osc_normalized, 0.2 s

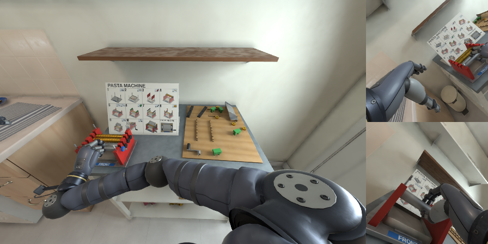R 621 64 91, 66 -53 -53, 43 -30 85, 17, tips 15 30 124, 24 62 126, 6 62 125, -10 43 56, -22 41 51. L 693 321 245, 24 -29 -93, -59 72 -38, 96, tips 15 12 123, 21 -106 124, 4 -106 125, -13 -107 122, -28 -104 102. Base. Head -33 39. Camera 121 -47 530, 65 -43 -63, -55 -84 0

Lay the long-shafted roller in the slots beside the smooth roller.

[0.002, -0.001, -0.045, 0.000, 0.000, 0.000, 0.94, 0.000, 0.000, 0.000, 0.000, 0.000, 0.000, 0.000, 0.000, 0.000, 0.000, 0.000, 0.000, 0.000, 0.000, 0.000, 0.000, 0.002, -0.046, 0.000, 0.000, 0.000, -1.00, 0.000, 0.000, 0.000, 0.000, 0.000, 0.000, 0.000, 0.000, 0.000, 0.000, 0.000, 0.000, 0.000, 0.000, 0.000, 0.000, 0.000, 0.000, 0.000, 0.000]
